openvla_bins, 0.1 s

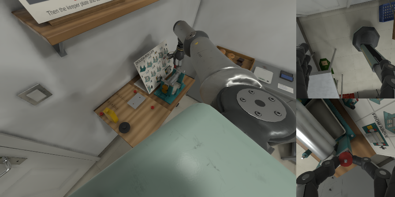R 233 -274 894, 0 55 84, -29 -80 52, 18, tips 0 -18 144, 23 100 131, 0 17 146, -23 105 127. L -521 230 73, 1 55 84, 81 -50 31, 126, tips 0 76 145, 23 -74 147, 0 -74 147, -23 -74 147. Base. Head -36 56. Camera 767, 0 -55 -83

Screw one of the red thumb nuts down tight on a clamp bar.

128 128 128 128 128 128 6 128 128 128 128 128 128 128 128 128 128 128 128 128 128 128 128 128 128 255 128 128 128 128 128 128 128 128 128 128 128 128 128 128 128 128 128
